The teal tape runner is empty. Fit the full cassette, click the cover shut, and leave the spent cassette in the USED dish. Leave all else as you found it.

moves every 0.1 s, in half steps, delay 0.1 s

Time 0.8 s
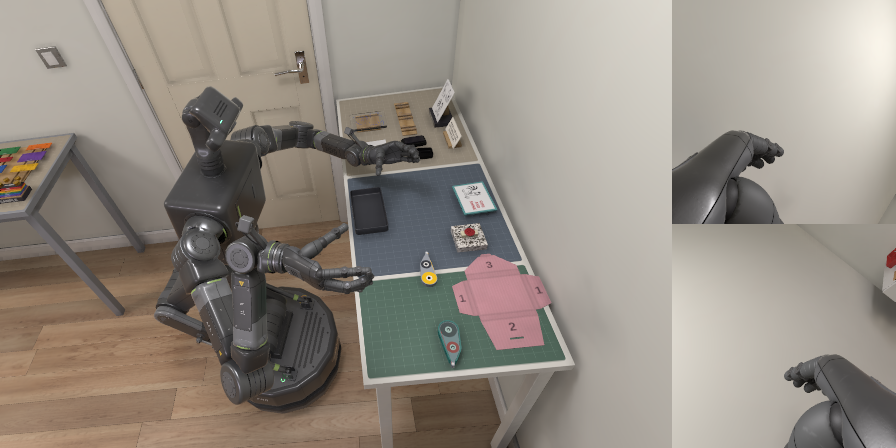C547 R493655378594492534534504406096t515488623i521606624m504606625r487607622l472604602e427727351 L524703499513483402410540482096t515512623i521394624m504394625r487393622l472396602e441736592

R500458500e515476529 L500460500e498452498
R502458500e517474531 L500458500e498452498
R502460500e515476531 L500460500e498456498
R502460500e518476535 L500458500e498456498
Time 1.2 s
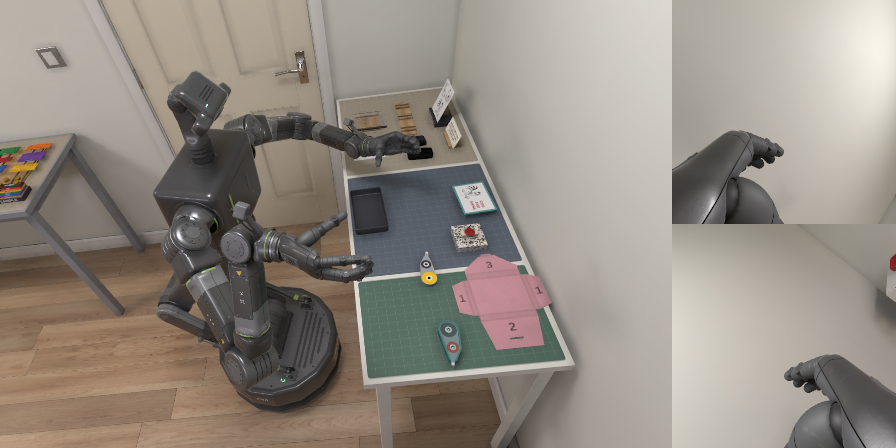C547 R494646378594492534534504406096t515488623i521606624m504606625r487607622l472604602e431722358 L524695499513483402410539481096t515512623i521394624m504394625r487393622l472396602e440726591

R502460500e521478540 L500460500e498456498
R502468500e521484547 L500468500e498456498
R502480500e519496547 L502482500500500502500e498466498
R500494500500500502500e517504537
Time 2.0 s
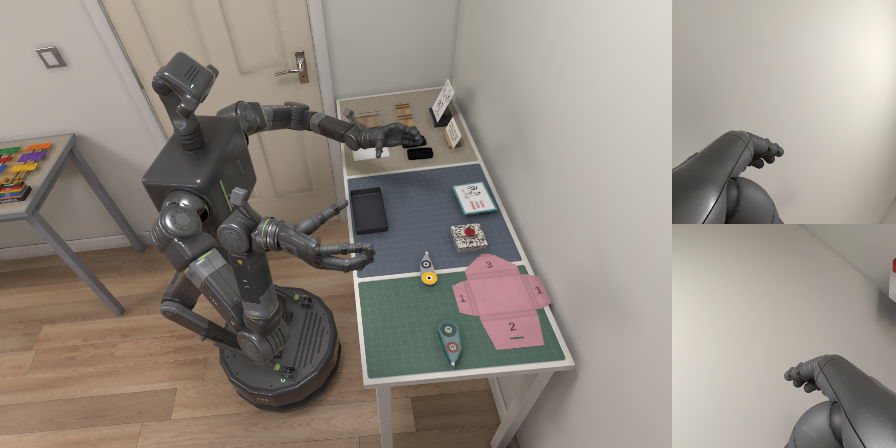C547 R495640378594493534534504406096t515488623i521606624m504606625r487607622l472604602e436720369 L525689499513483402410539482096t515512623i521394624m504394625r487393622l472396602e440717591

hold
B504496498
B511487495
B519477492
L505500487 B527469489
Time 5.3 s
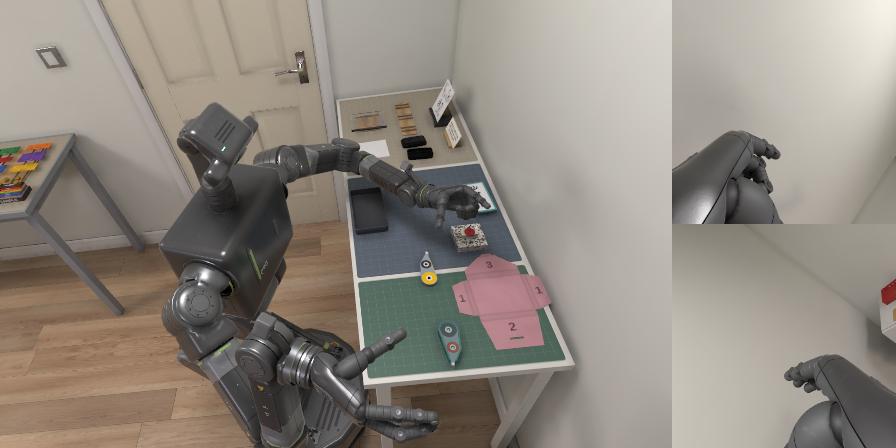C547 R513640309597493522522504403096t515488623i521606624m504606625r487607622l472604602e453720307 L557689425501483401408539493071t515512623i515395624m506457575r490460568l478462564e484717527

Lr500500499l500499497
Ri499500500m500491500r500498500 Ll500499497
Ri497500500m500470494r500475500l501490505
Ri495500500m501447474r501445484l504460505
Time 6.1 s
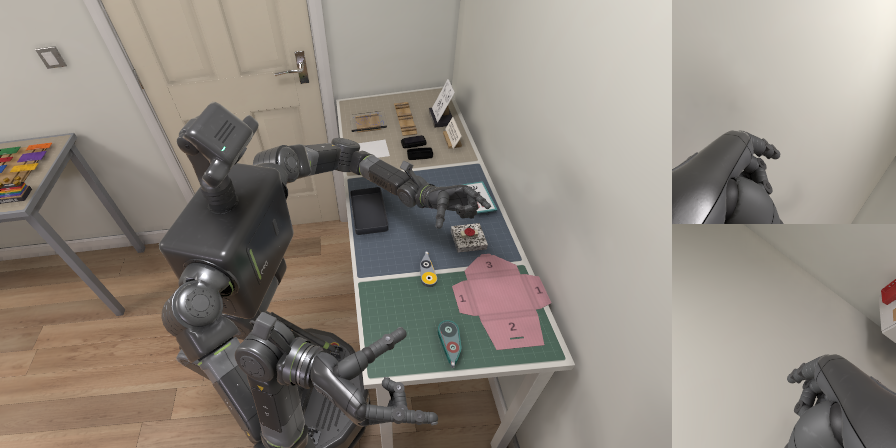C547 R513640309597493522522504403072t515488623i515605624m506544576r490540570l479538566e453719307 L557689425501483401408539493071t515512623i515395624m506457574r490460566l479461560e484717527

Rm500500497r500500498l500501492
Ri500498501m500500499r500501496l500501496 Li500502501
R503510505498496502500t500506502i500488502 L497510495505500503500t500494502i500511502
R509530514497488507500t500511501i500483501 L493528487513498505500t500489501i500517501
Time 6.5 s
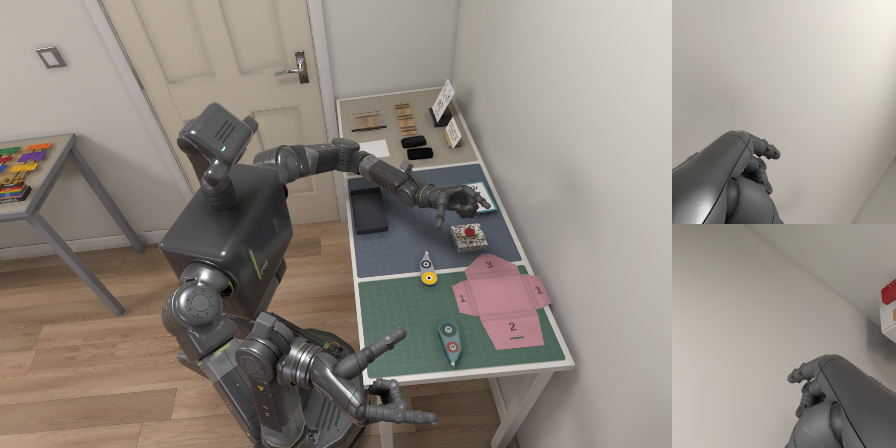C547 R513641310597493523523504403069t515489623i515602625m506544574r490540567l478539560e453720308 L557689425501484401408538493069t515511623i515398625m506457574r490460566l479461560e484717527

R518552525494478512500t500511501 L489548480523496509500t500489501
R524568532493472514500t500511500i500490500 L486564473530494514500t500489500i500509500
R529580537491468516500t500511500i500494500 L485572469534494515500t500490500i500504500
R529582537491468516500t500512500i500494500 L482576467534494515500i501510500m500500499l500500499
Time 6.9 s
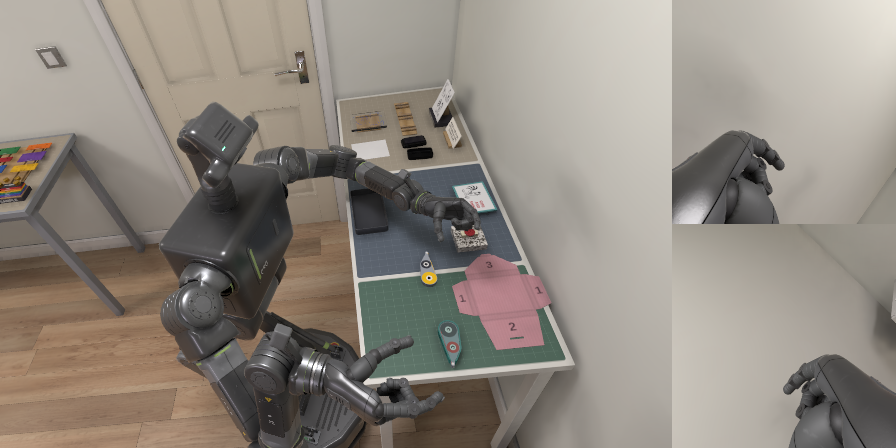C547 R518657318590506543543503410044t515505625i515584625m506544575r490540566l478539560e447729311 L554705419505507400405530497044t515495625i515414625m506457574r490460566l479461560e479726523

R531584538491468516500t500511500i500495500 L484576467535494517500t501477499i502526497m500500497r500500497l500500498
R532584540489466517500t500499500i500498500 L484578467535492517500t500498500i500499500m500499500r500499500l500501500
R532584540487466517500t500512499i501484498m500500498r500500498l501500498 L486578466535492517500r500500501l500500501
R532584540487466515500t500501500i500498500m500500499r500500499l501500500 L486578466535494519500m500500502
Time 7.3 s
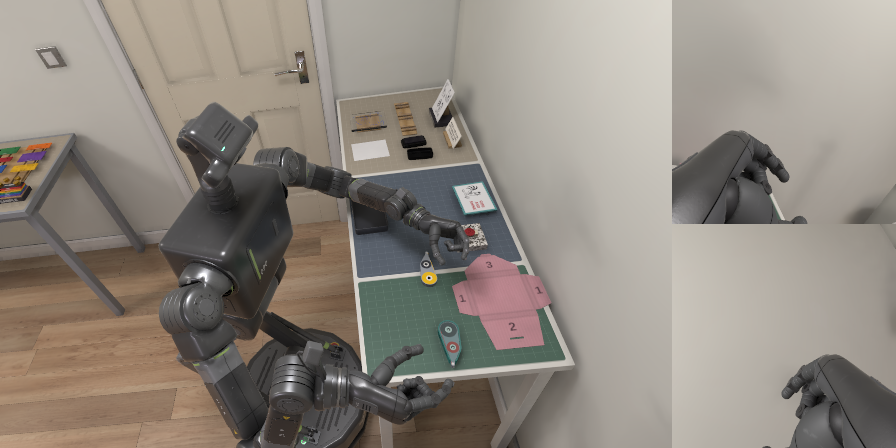C547 R525675327576520562563502423029t515515624i516574625m506544574r490540565l479539559e438736314 L551722412508532406402519498038t515490625i515418625m506456574r490460566l479461560e474738513

R532582540487468513500t500503500 L486578466535494519500
R532582540487468513500m500500501r500500501l500500501 L486576466535494519500i500498500e509520459
R534582542484468512500 L487572468533494517500
R534582542484468512500 L489564472530494516500
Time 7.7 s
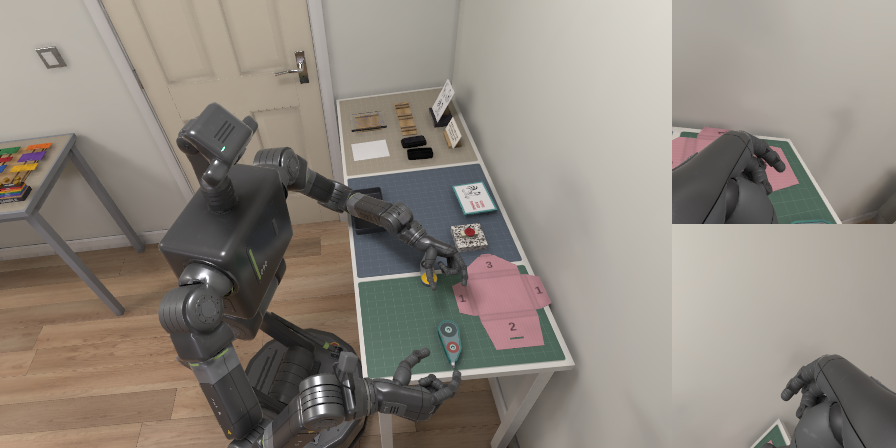C547 R530691335559531574578501437032t515514625i515579625m506544574r490540566l479539560e434739315 L549737406506552415400507497041t515492625i515415625m506457575r490460566l478461560e475743504

R534584542484466510500 L490554476525496513500
R532584542482466510500 L494542481519496510500
R533584544481466508500 L495526489512498506500
R533582546481468506500
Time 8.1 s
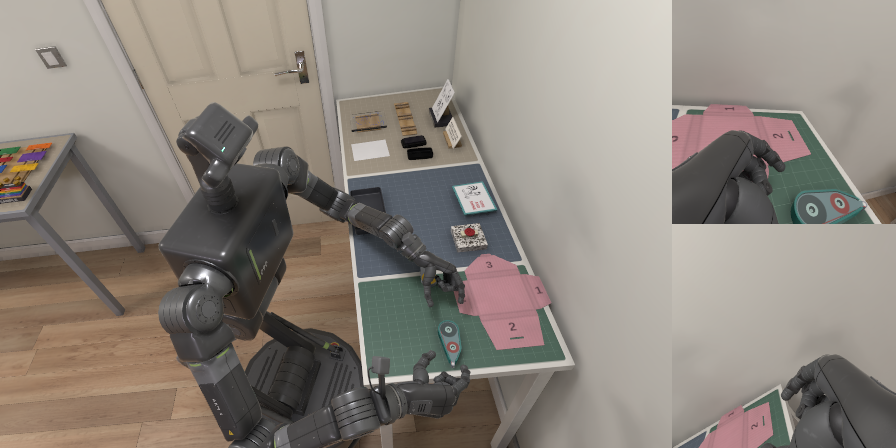C547 R536710344537545581591501458032t515514625i515579625m506544574r490540566l479539560e435738315 L547747402504564423400501495041t515492625i515415625m506457575r490460566l478461560e476745498

R535580545481468506500
R533582546480468504500
R533582544480468502500
R533584546480468502500
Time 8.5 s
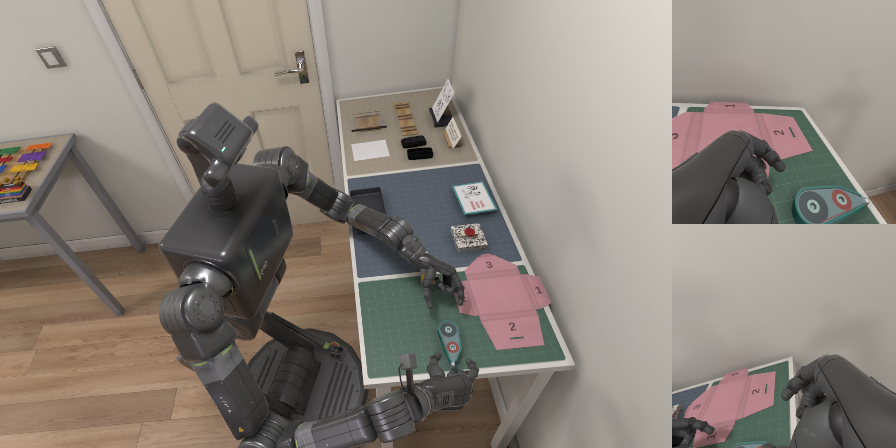C547 R543728354516557581598500480032t515514625i515579625m506544574r490540566l479539560e441738317 L547747402504564424400500495041t515492625i515415625m506457575r490460566l478461560e476745498

R530576542482470502500
R525568539484472502500
R522558532486478501500
R516544525488484501500
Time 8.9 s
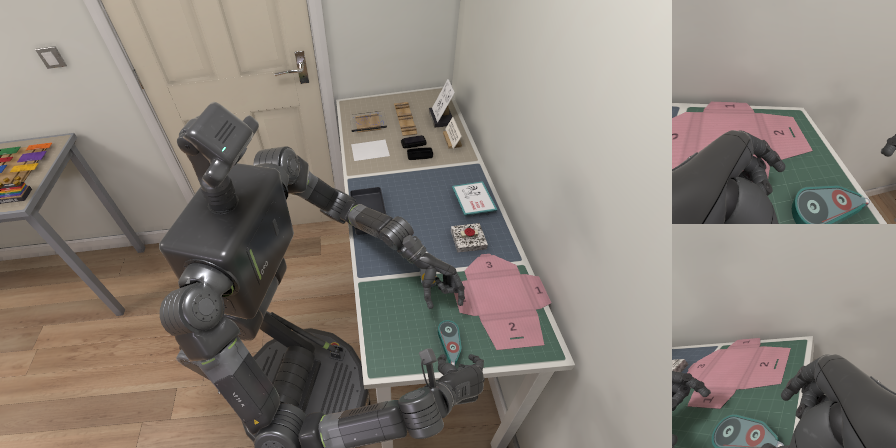C547 R548744362498566575600500502032t515514625i515579625m506544574r490540566l479539560e449736322 L547747402504564424400500495041t515492625i515415625m506457575r490460566l478461560e476745498

R509524514494490499500
R503508505
hold
hold
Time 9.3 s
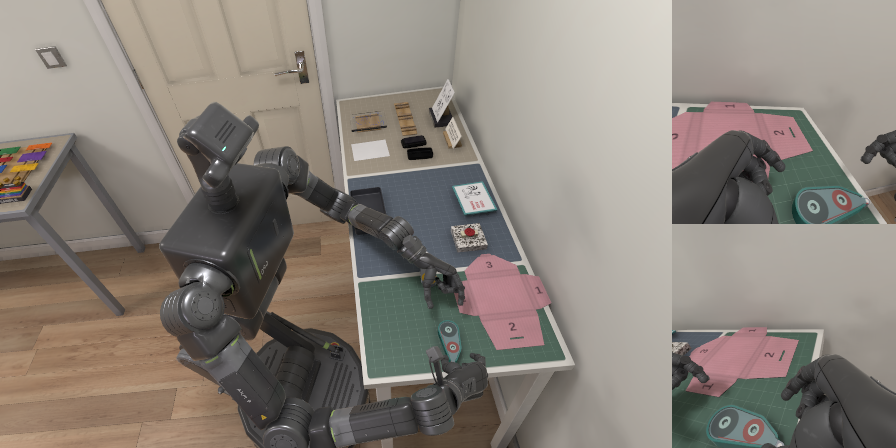C547 R549747363496568573600500505032t515514625i515579625m506544574r490540566l479539560e452735323 L547747402504564423400500495041t515492625i515415625m506457575r490460566l478461560e476745498

hold
hold
R496496499
hold
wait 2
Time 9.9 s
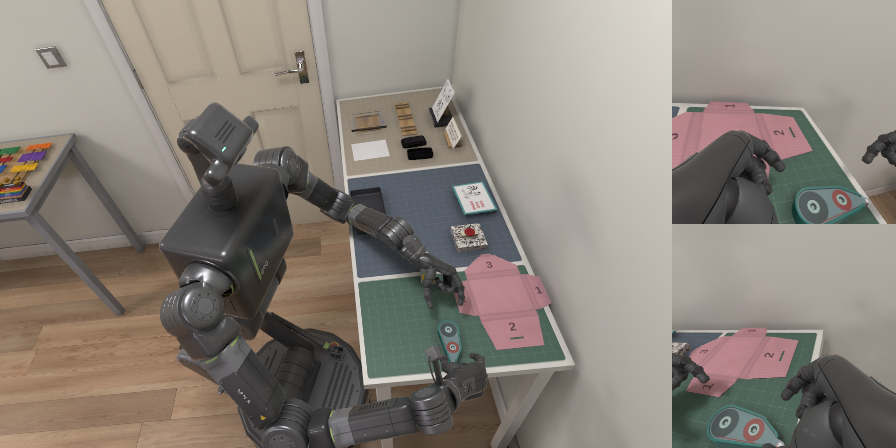C547 R549746363496568573600500505032t515514625i515579625m506544574r490540566l479539560e451735323 L547747402504564423400500495041t515492625i515415625m506457575r490460566l478461560e476745498

R499506521494500499500 L498506480506500501500
R498514544487500499500 L499516459511500502500
R498524556485498499500 L501526449513500501500
R497532552485500499500 L502534452513500501500
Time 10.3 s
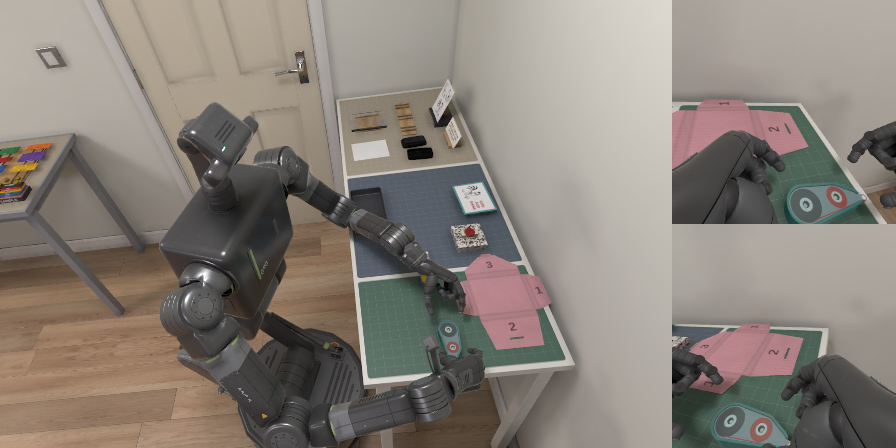C547 R549750370496573568600500505032t515514625i515579625m506544574r490540566l479539560e452737325 L548751396503569427400500495041t515492625i515414625m506457575r490460566l478461560e479747490

R497536540 L500536465510500500500
R498536525496500499500 L499536478
R499532513 L497532488
R497526507 L499526494
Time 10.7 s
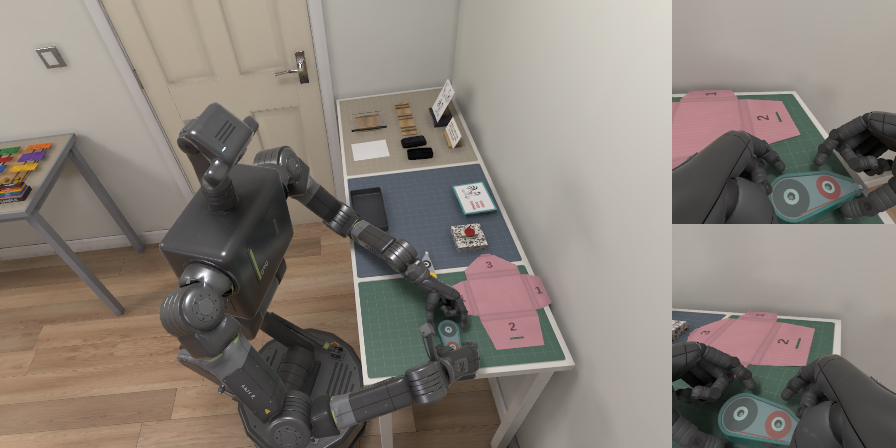C547 R549757376497576565600500505032t515514625i515579625m506544574r490540566l479539560e451739329 L548759390503572431400500495041t515492625i515414625m506457575r490460566l478461560e478748485

R497514503 L498514498
hold
R498498500
Lt499500500
Lt498500500
Rt500506500i500495500
R500498500 L498496500
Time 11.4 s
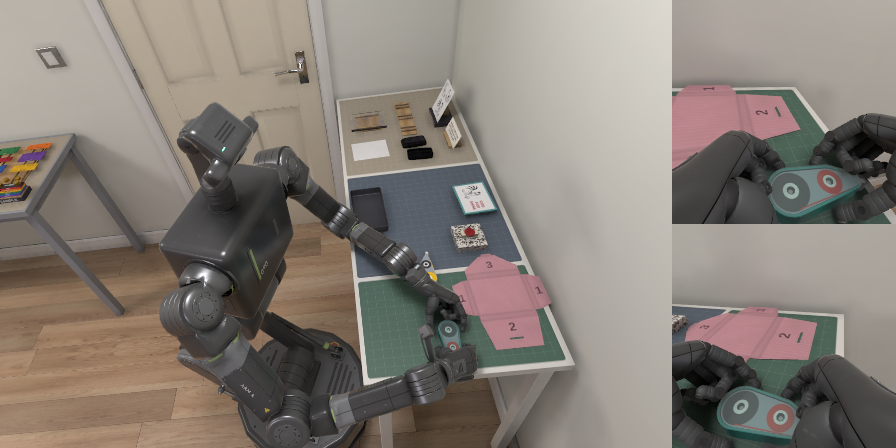C547 R549760376497576565600500505032t515514625i515579625m506544574r490540566l479539560e451740329 L548761390503572430400500495041t516492625i515414625m506457574r490460566l478461560e477749485

Rt500506500i500495500 Lt498500499m500499500
Rt500505500i500495500
Rt500508499i500493499 L500496500500500500500
R498498500t502524494i503477494m500500497r500500497l500500498 Lt499500500
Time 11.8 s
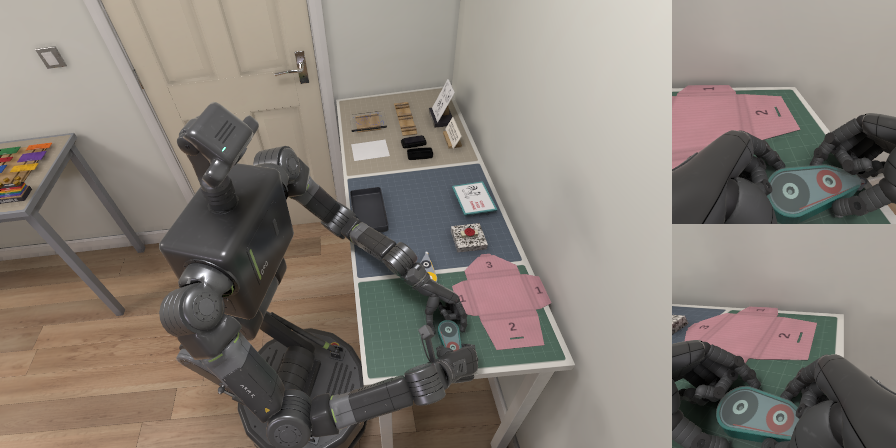C547 R549760376497576565600500505024t515520625i515574625m506544574r490540566l479539560e451740329 L548760390503572431400500495042t514492624i515414625m506456574r490460566l478461560e477749484

Rt503538486i505464486l501500497 Lt500500501m500501500
Rt504541484i506461484m500500497r500500497 L498498500
Rt504541483i505459482m500500497r500500497l501501497 Lt501500500
Rm500500497r500500497 Lt501498500i500503500
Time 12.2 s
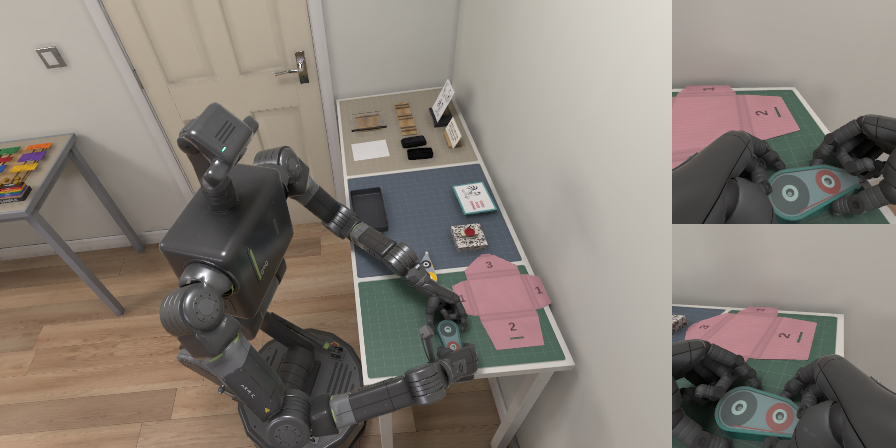C547 R549760376497576565600500505021t515523624i515573625m506544571r490540563l479539557e451740329 L548760390503572431400500495041t514492625i515414625m506457574r490460566l478461560e478749484

R496494501m500500497r500500497l500500498 Lt501497500i500505500
R496490501m500500497r500500497l500500498 Lt500496500i500505500
R496490501 Lt500496500i500505500
Rt505539483m500500497r500501497l500501498 Lt500496500i500505500
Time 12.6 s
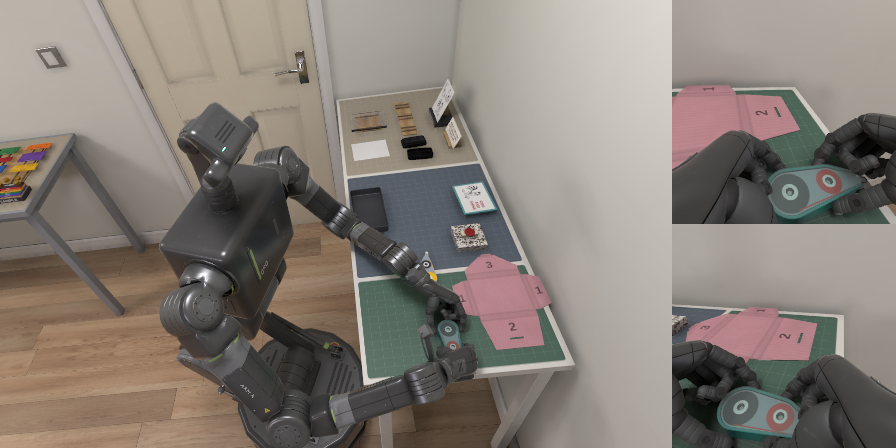C547 R548759376497576565600500505021t515523624i515573625m506544567r490540559l479540554e450740329 L548760390503572431400500495035t515488624i515420625m506457574r490460566l478461560e478749484

Lt500497500i500505500
R498498500m500500497l500501498 Lt501500500i500501500
Lt501484498i501516498m500500498r500500498l500500498
Rm499496499r500497504l502497502 Lt502468493i503531492m500500497r500500497l501500497
Lt503458487i505540485m500500497
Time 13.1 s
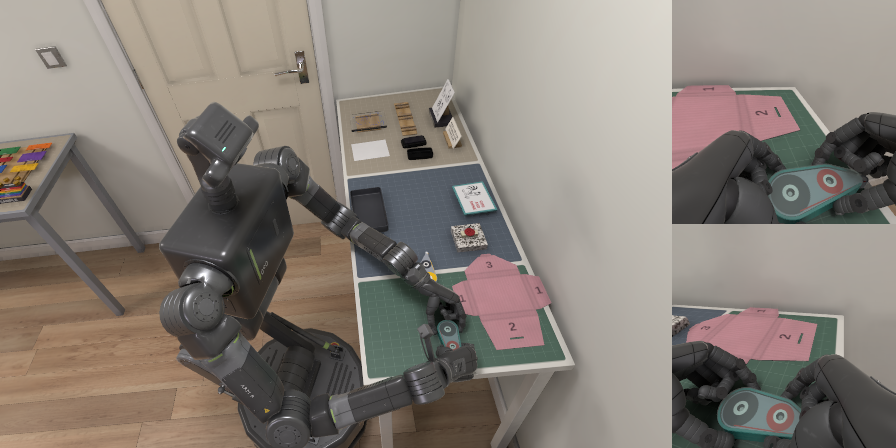C547 R548759376497576565600500505021t515523624i515573625m506544563r490541557l478541552e450740329 L548760390503572431400500495031t515486624i515423625m506457573r490460565l478461559e478749484

Rr500497504 Lm500500497r500500497l501499497
Rr500497504 Lt504456486i506542484m500500497r500500497
Rr500497504 Lm500500497l501500498
Rr500497504 Lm500500497r500500497l500500498
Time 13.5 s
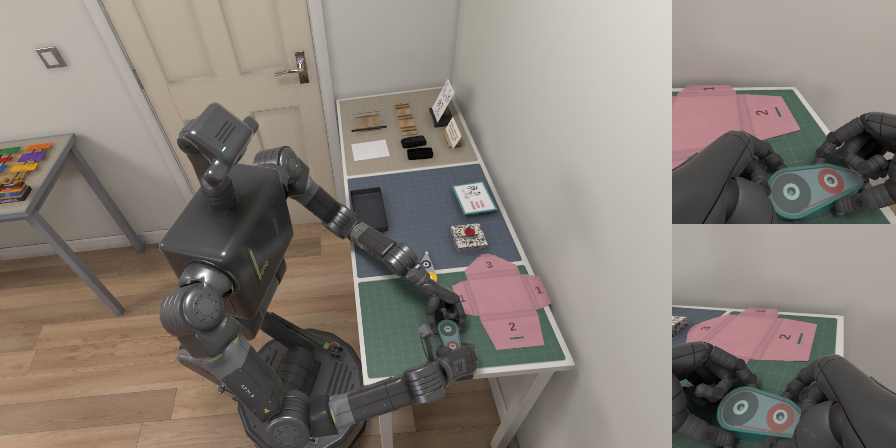C547 R548759376497576565600500505019t515523624i515573625m505540564r491536563l480538554e450740329 L548760390503572431400499495030t515485624i515424625m506457569r490460562l479460556e478749484

hold
Lm500500497r500499497l500500498
hold
Lt504456485m500500497r500499498l500499498
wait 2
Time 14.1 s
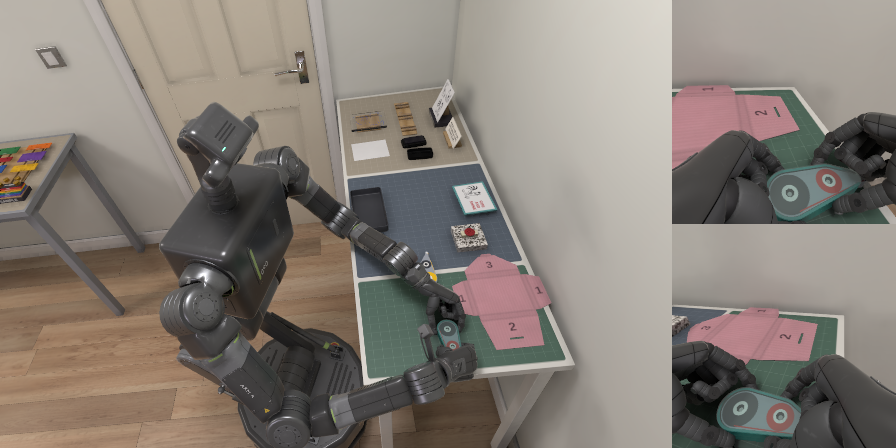C547 R548759376497576565600500505019t514523624i515573625m505540564r491534566l480538554e450740329 L548760390503572431400500496030t514485624i514424625m506457564r490459557l478459552e478749484

R498492498502500500500r500499501l499500500 Lm500499499r499499499l500499499
R498488498504500499500
R498484498506500501500r500498502
R500484498506500501500r500498503 Lm500499499r500499499
R500482498506500501500r499499505
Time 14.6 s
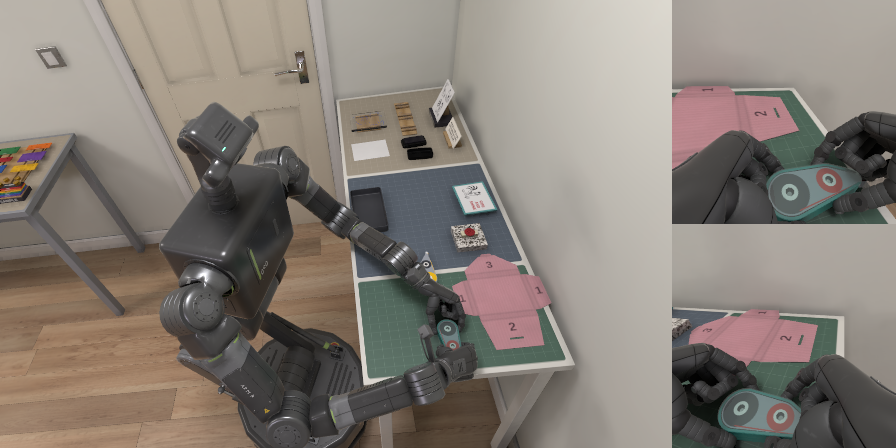C547 R548757376496574567600500505019t515523624i515573625m505540564r491532566l479538554e451739329 L548760390503572431400500496030t514485624i514423625m506456563r490458556l478458551e478749485

R498486498506500501500
R498486500506500501500
R498488500506500499500
R498488500506500499500
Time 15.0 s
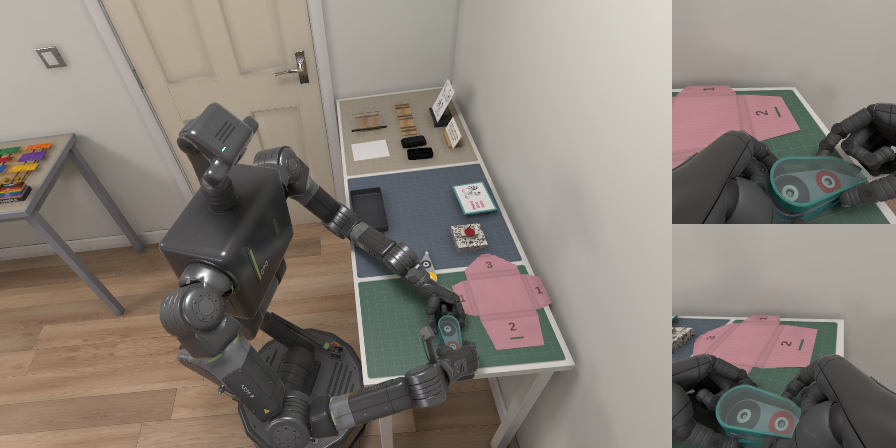C547 R548754376496571570600500505019t515523624i515573625m505540564r490532570l479538554e451739329 L548760390503572431400500495031t514485624i514423625m506455562r490458556l478458551e478749484

R498488500506500501500
hold
R498494500
hold
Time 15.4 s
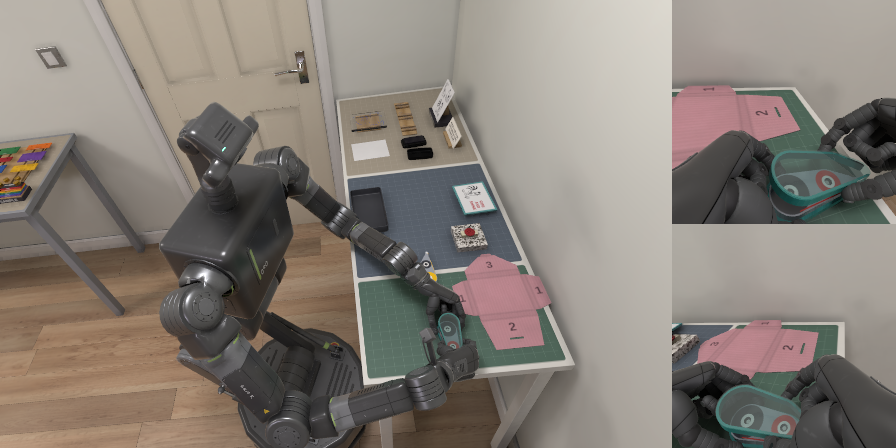C547 R548752376496569573600500505019t515523624i515573625m505540564r490532570l479538554e451739329 L548760390503572431400500495031t514485624i514423625m506455562r490458556l478458551e478749484

hold
hold
R485488489502500500500t501511499i501493499m501504510r500508496l500502505 Lt501477495i504523495
R468478478t501519496i501485497m501504507r500507494l500502502 L496496501t500499500i500501500
R450474468504500499500t502526494i502478495m501504502r500505494l500502500 Lt500501500i500499500
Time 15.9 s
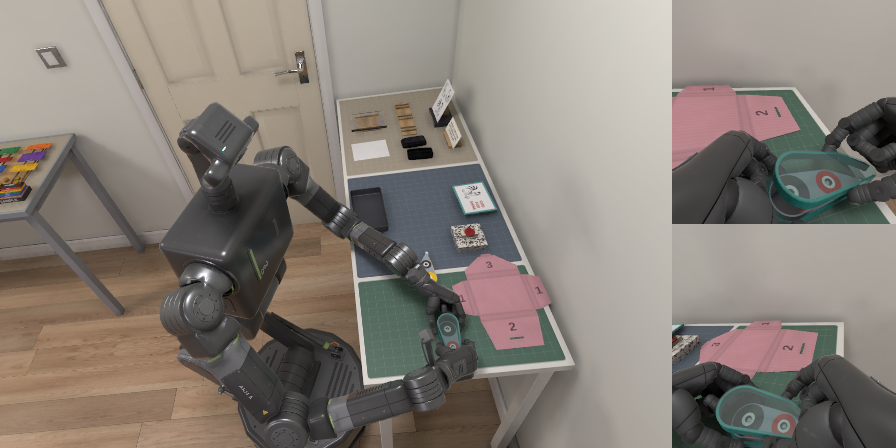C547 R546750374496568573600500505022t515522625i515575625m506542570r490538566l479539557e448740327 L548760390503572431400500495032t514486624i514423625m506455562r490458556l478458551e477749484

R434474464508500500500t502526493m500500497 Lt500501500i499498500
R425476460509500502500i503477494m500500497r500500497l500500498 Lt501501500i500498500
R425480458508500500500m500500497r500500497l500500498 L500496500t500501500i500498500
R431484460508500500500 L500490500t501506500i501493500m500501504r500500503l501502502e509494502
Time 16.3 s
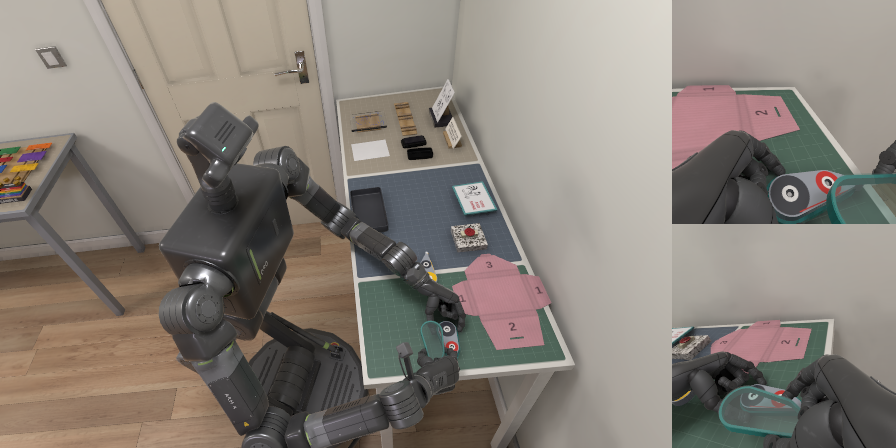C547 R531746366497564577600500505021t515524625i514575625m506544567r490538562l479540555e435741319 L548760390503572431400500495036t514489624i513420625m506455562r490458556l478458551e477749485

R441488466508500500500m500500497r500500497l500501498 L500486498t500503500i501495500m500502507r500501504l501503503
R455492475 L501488494504500501500t500501500i501499500m500501508r500502507l500501504
R467494483504498501500m500501498r500501498l500501498 L501492485506500501500t500498500m500500507l500501503
R484496491 L502496481510500500500m500500505r500500504
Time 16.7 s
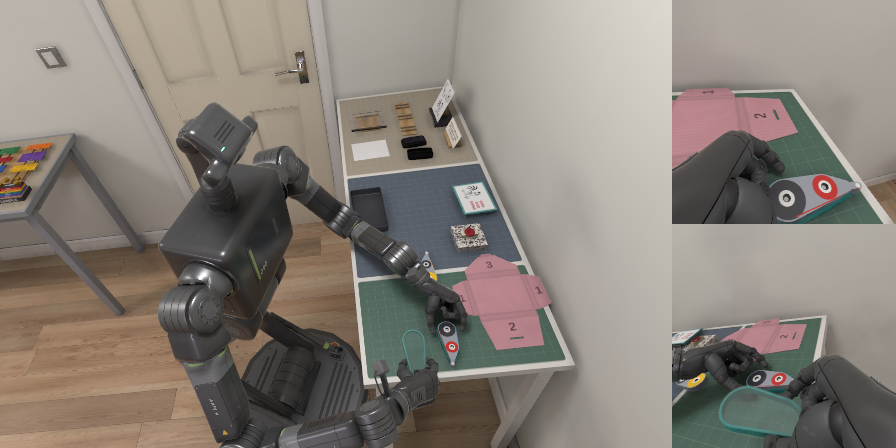C547 R521744360496561579600500505021t515524625i514575625m506544564r490539559l479541552e425741315 L548758388503574433400500495039t515491624i514417625m506456572r490460563l478461555e480748483

L504500481510500500500r500500502l500500502
Rt501524493r500501499l500501499 L504500481510500500500t500499500r500500502l501500502
L502502483508500500500m500500501r500500502
L502500489506500501500r500500502l501500502
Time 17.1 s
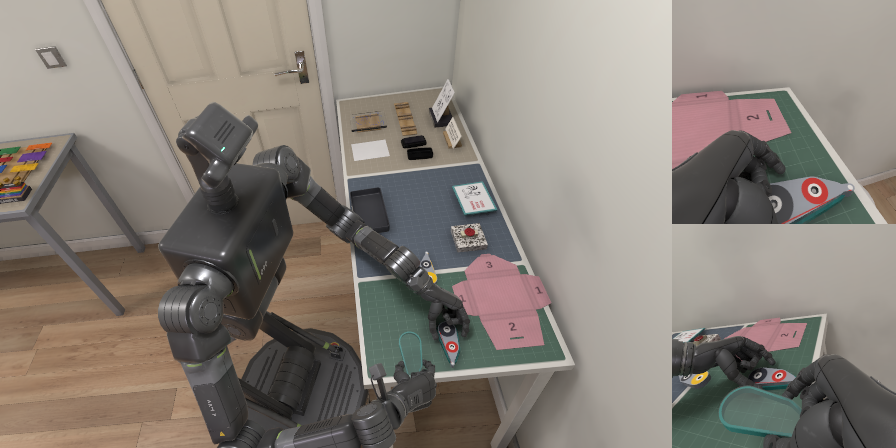C547 R521744359496560580600500505022t514524625i514575625m506545563r490539558l478542551e425741315 L548759385503578438400500495038t515490624i514417625m506457574r490459565l479461557e483747477

Rr500501499 Ll500500502
hold
L498498502
Rr500502499
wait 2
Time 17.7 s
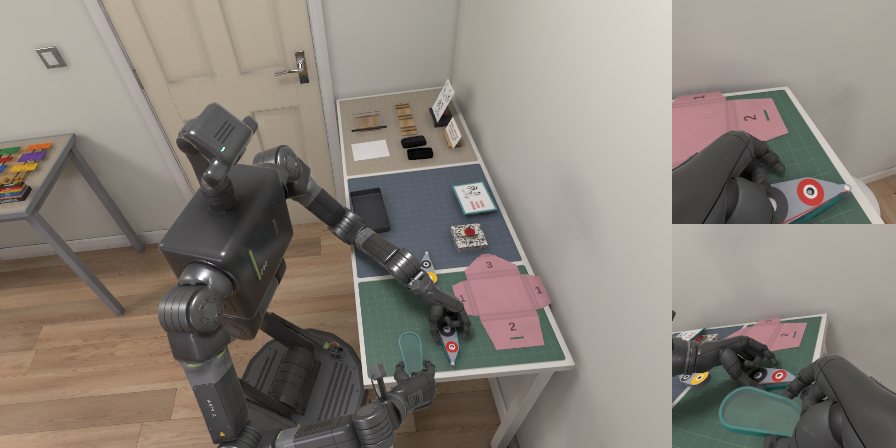C547 R521744359496560580600500505021t514524625i514575625m506545563r490542556l478542551e425741315 L549759384503579439400500495037t515490624i514417625m506457574r490459566l479461559e483747476

L500500502
Rr499501499
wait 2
L495498505498496500500t500496500i500505500
L491498506498492498500
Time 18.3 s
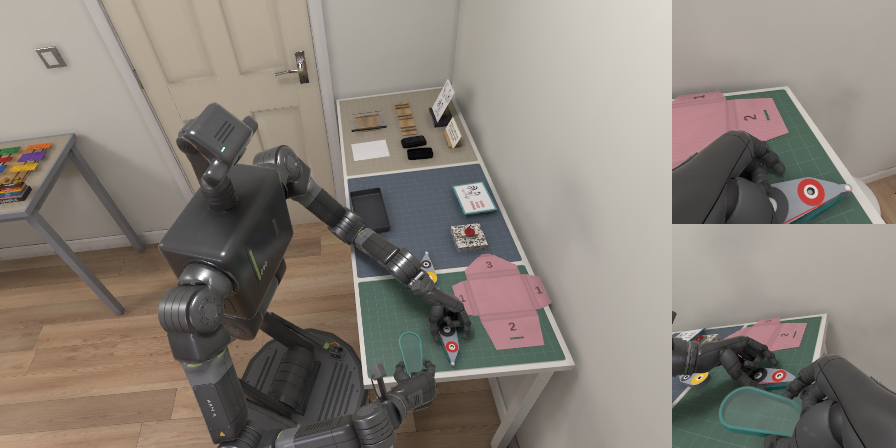C547 R521744359496560580600500505021t514524625i514575625m506545563r490543556l478542551e425741315 L549759384503579439400500494036t515489624i514418625m506457574r490459566l479461559e483747476

Lt500496500i500505500
Lt500496500i500505500
Lt500496500i500505500
L498498502t500496500i500505500
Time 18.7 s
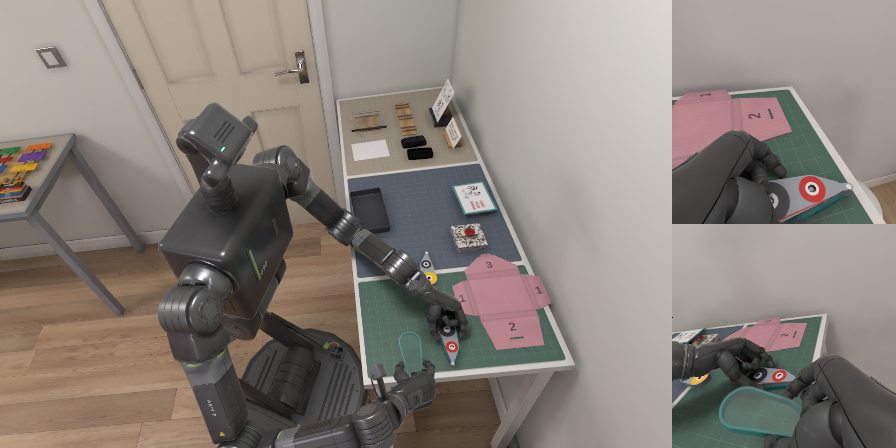C547 R521744359496560580600500505021t514524625i514575625m506545563r490543556l478542551e425741315 L548759385505579438400500492029t515485624i515424625m506457574r490459566l479461559e481748476

Lt500496500i500505500
Lt500496500i500505500
Lt501500500i500505500
L500494500t501495499i501505499r500500499
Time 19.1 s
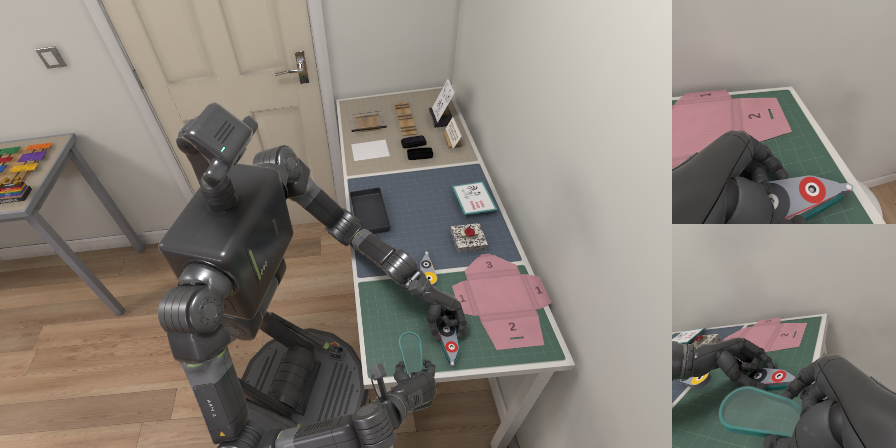C547 R521744359496560580600500505021t514524625i514575625m506545563r490543556l478542551e425741315 L548759385505578438400500492024t515482625i515428626m506457574r490459566l479461559e481748476

L498478502t501489498i502510498m500500497r500500497l500499498
L495456507498500500500t501483497i502514497l501500497
L489444533494500499500t500490498i501508498m500500497r500500497l501499497
L479444562487500499500t500493499i500506499m500500497r500500497l501499498e491496561
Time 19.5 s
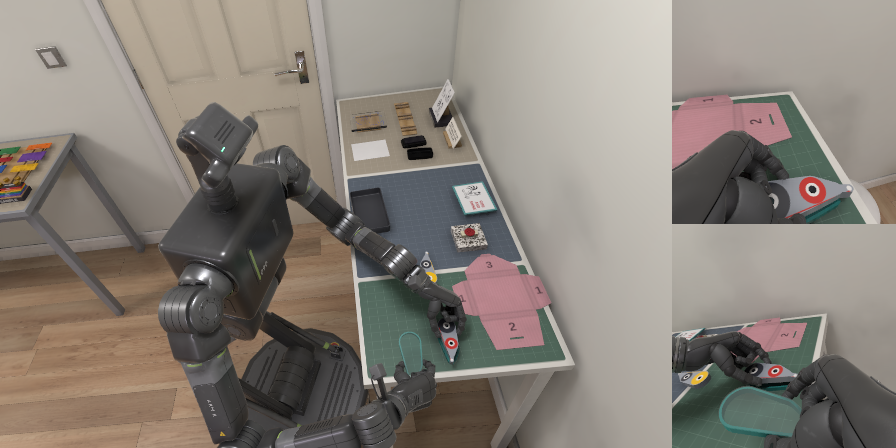C547 R521744359496560580600500505021t514524625i514575625m506545563r490543556l478542551e425741315 L546750389506577436400500492022t515480624i515429625m506457571r490459563l479460556e482747478

R499498504 L468452587484502500500t500493499i500507499m500500497r500500497l500500498
L463458599479502499500t501491499i501510498m500500497r500500497l500500498
L462466603479500499500t501489498i502512497m500500497r500500497l500500498
L462472605482500500500t501487498i502513497m500500497l500499498
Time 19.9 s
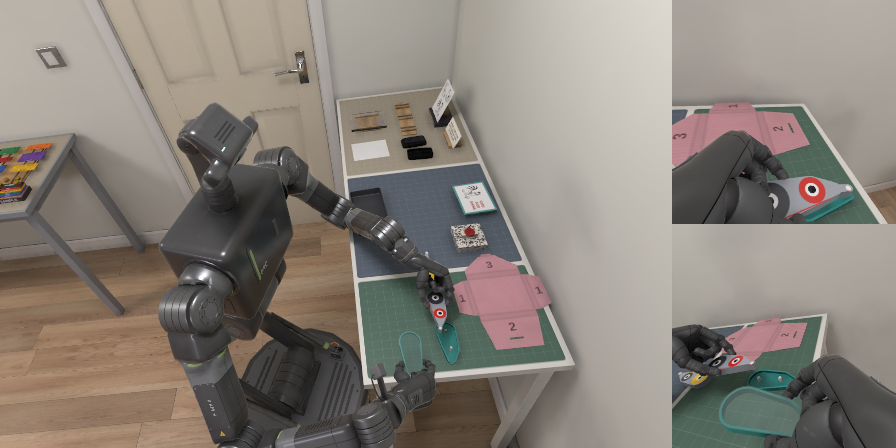C547 R521744360496560580600500505021t514524625i514575625m506545563r490543556l478542551e425742315 L540743406506568427400500492022t515480624i515429625m506457568r490459560l479460554e474746498

L462482605485502499500t501485497i502514497m500500497r500499497l500499498
L460492605485502499500t501483496i502515496m500500497l500499498
L460498603487500499500m500499498e416430619
L460500603490500500500t501484497m500499498r500499499l500499499e415412614
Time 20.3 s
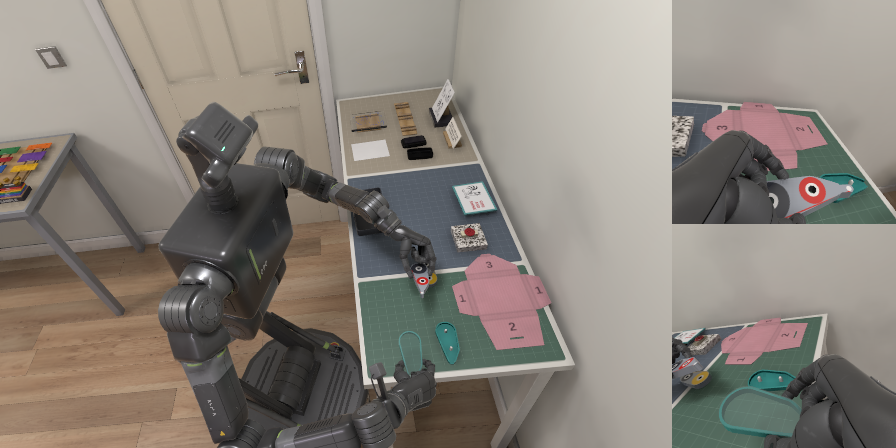C547 R521744360496560580600500505021t514524625i514575625m506545563r490543556l478542551e425742315 L531740430506560420400500492022t515480624i516429625m507456564r490459557l478459552e457736523

L462502603494502499500i501516496m500499499e414402600
L462502603496502501500e406412575
L460502603r499499499e397424550
L460500603e394432530
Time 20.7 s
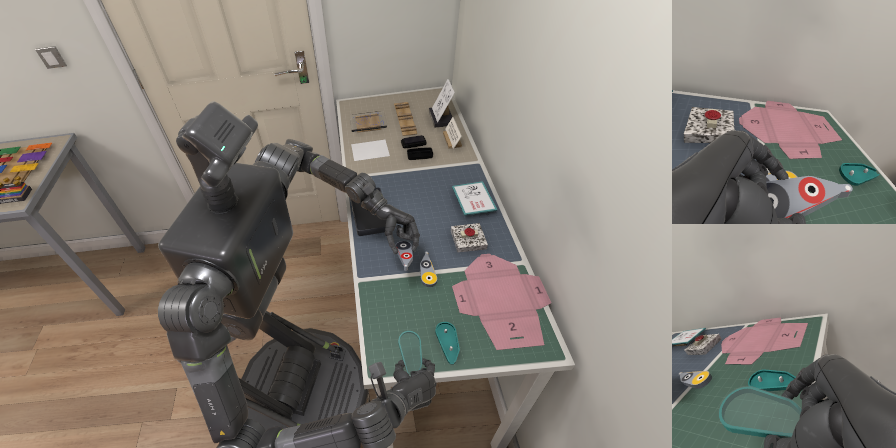C547 R521744360496560580600500505021t514524625i514575625m506545563r490543556l478542551e425742315 L523740450505558418400500493022t515480624i514429625m506455563r490458556l478458551e438717540

Rt500524493i504476494 L462500603502500500500e401438514
L465502606506500501500e396464495
L464502604508500500500e396504466
L462500603508502500500e401538443
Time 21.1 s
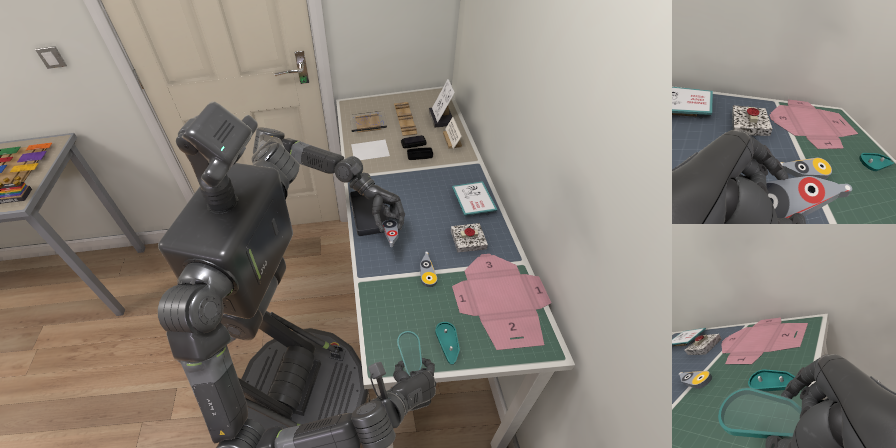C547 R521744360496560580600500505021t512524624i515575626m506545563r490543556l478542551e425742315 L516740471506560420400500493022t515480624i514429625m506455563r490457556l478458551e417710539

Rt504524493 L460504603511502502500e417552433
L459506601511502502500e441558431
L461510601511502502500e462554439
L461514599513502501500e478544450
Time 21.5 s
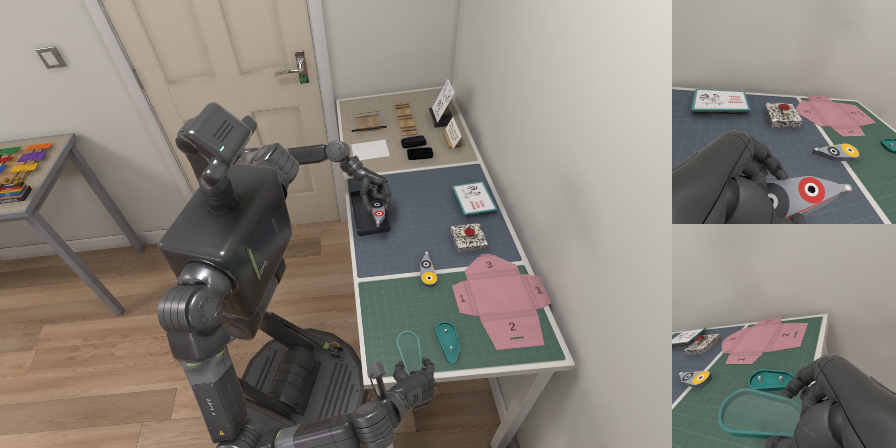C547 R520744360496561580600500505021t512524624i515575626m506545563r490543556l478542551e425742315 L507741493505566425400501494022t515480624i514429625m506455563r490457556l478458551e404720526

L465514590513502503500e488530466
L469512579511500504500e492512483
L475508561507500503500
Rt505524493i503477494 L481506543506502501500t501486497i503513497
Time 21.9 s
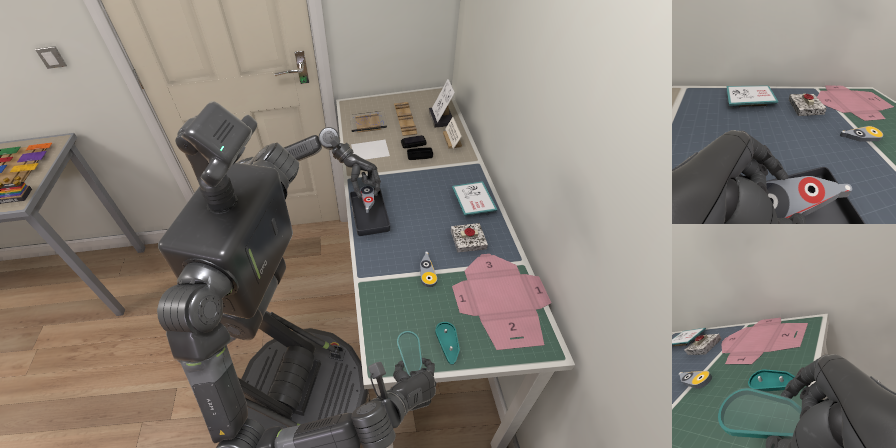C547 R520744360496561579600500505021t512524624i515575626m506545563r490543556l478542551e425742315 L500743511505572431400500494022t515480624i514429625m506455563r490457556l478458551e401723522

L491504523504502501500t501492499i502508499m500499499
Lt500494499i501506499
Lm500500501
L502498498
